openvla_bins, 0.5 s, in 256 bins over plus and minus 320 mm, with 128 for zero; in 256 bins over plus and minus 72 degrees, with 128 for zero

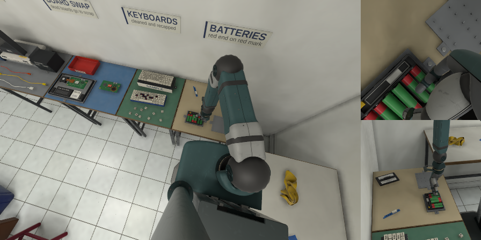R 133 -15 1069, -59 17 79, 78 35 52, 17, tips 15 24 124, 16 68 125, 7 43 70. Camera 1040, 0 -37 -93

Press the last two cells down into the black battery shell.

127 127 127 160 114 61 42 128 128 128 128 128 128 128 128 128
